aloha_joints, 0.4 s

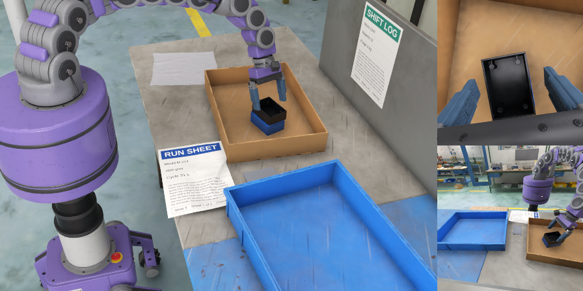R joints -46 26 24 9 146 -20 88, 682 37 106, 9 -36 -93, -96 -28 1, 94. Torso joints 196. Base. Camera 207 -1153 978, 19 74 -64, 97 -25 -1
[-0.796, 0.455, 0.414, 0.151, 2.545, -0.357, 1.539, 1.00, 0.196, 0.000, 0.000, 0.000]

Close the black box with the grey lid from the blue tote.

[-0.750, 0.492, 0.388, 0.150, 2.618, -0.328, 1.532, 1.00, 0.196, 0.000, 0.000, 0.000]
